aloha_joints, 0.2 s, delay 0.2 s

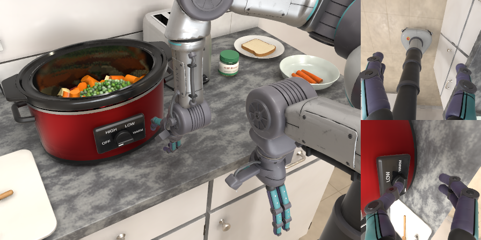R joints 111 21 1 111 -111 -47 -16, 277 -352 133, 5 -62 -78, -29 74 -61, 43, tips 0 -28 96, 8 27 97, -8 27 97. L joints 104 4 74 99 101 73 2, 274 -40 250, 0 0 -100, 0 -100 0, 83, tips 0 50 96, 8 -49 97, -8 -49 97. Torso joints 564. Camera 530 175 658, -39 -67 -63, -87 49 1
[1.807, 0.061, 1.290, 1.733, 1.769, 1.277, 0.038, 1.00, 0.000, 0.050, 0.096, 0.008, -0.049, 0.097, -0.008, -0.049, 0.097, 1.931, 0.362, 0.019, 1.936, -1.945, -0.813, -0.277, 0.52, 0.000, -0.028, 0.096, 0.008, 0.027, 0.097, -0.008, 0.027, 0.097, 0.564]

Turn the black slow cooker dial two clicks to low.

[1.807, 0.061, 1.291, 1.733, 1.769, 1.277, 0.038, 1.00, 0.000, 0.050, 0.096, 0.008, -0.049, 0.097, -0.008, -0.049, 0.097, 1.732, 0.165, 0.059, 1.705, -1.787, -1.049, -0.185, 0.52, 0.000, -0.028, 0.097, 0.008, 0.027, 0.097, -0.008, 0.027, 0.097, 0.564]
